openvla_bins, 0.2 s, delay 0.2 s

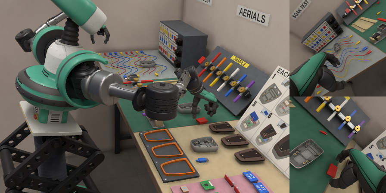R 243 74 1350, -4 91 42, 91 -14 38, 61, tips 15 9 125, 24 84 125, 7 85 125, -10 41 66, -21 40 59. L -257 -314 1825, -4 91 42, -96 8 -26, 52, tips 15 -13 124, 24 -80 125, 7 -81 125, -10 -40 66, -22 -39 60. Base. Camera 670, 4 -91 -42

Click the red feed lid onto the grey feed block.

128 134 130 129 128 128 124 128 130 128 128 125 128 128 125 128 128 128 128 128 128 128 128 128 128 128 128 128 140 128 128 128 128 128 128 128 128 128 128 128 128 128 128 128 128 128 128
